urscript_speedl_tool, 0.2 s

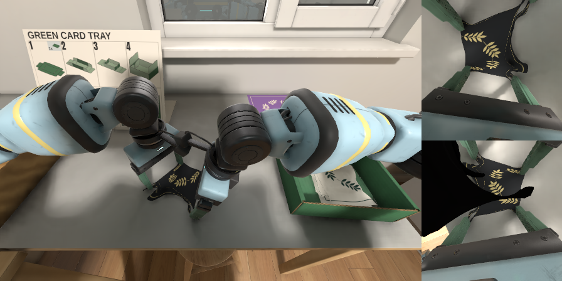R -23 359 182, -33 94 6, 18 1 98, 102. L -122 361 238, 2 100 -2, -66 0 -75, 91. Base. Head 0 46. Camera 1154, 0 71 70, 100 0 0

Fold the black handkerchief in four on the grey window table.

speedl(in_tool([-0.026, -0.002, -0.008, -0.02, -0.08, 0.18]), a=5) # right
rq_move(18) # right
speedl(in_tool([-0.018, 0.008, 0.004, 0.03, -0.01, -0.20]), a=5) # left
rq_move(38) # left
set_base([0.000, 0.000, 0.00])
set_head([0.00, 0.00])
